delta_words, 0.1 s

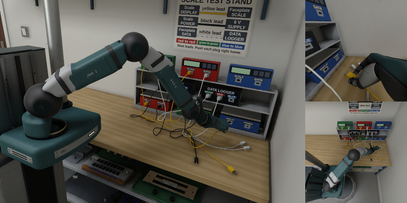R 350 499 939, 32 66 68, 89 3 -45, 4, tips 16 34 125, 15 60 126, 7 45 64. Base. Camera 584, 2 37 93, 100 -5 0

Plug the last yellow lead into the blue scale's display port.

R right 36 down 13 away 28 ccw 1 close 4t501514495i502486495m500500500 B500500500
